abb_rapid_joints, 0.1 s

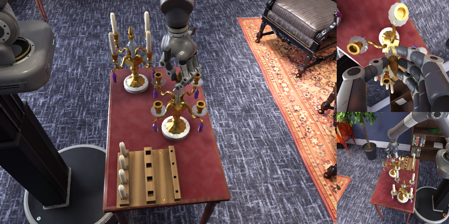R joints -23 33 -35 110 -144 -47 -148, 582 -68 308, 6 -6 -100, 70 -71 8, 21, tips 0 -22 175, 30 17 177, 0 22 179, -30 16 177. Torso joints 969. Base. Camera 421 -699 917, 12 62 -78, 98 -17 2
MoveAbsJ [-22.6,33.0,-35.0,110.3,-143.6,-46.8,-147.8], vmax, fine, tool0;
g_MoveTo 20.5;
Set_thumb [0.0,-21.9,175.4];
Set_index [30.3,16.6,177.3];
Set_middle [0.0,21.9,178.8];
Set_ring [-30.3,16.0,177.3];
Set_torso [969.0];
Set_base [0.0,0.0,0.0];

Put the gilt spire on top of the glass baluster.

MoveAbsJ [-22.5,33.2,-34.9,110.3,-143.5,-46.7,-147.9], vmax, fine, tool0;
g_MoveTo 5.9;
Set_thumb [0.0,-18.1,174.2];
Set_index [30.3,16.4,177.3];
Set_middle [0.0,15.2,176.8];
Set_ring [-30.3,16.8,177.2];
Set_base [0.2,0.0,0.0];
